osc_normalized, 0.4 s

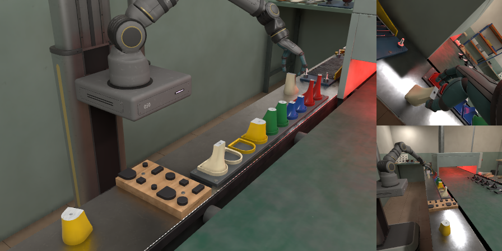R 428 440 846, 0 0 -100, 100 5 0, 46, tips 13 10 105, 20 68 105, 5 69 106. Base. Camera 966 -828 1277, -56 70 -44, 78 62 0

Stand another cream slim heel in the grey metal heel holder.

[-0.003, -0.003, -0.157, 0.000, 0.000, 0.000, 0.11, 0.000, 0.041, 0.000, 0.000, -0.033, 0.000, 0.000, -0.038, 0.000, 0.000, 0.000, 0.000]
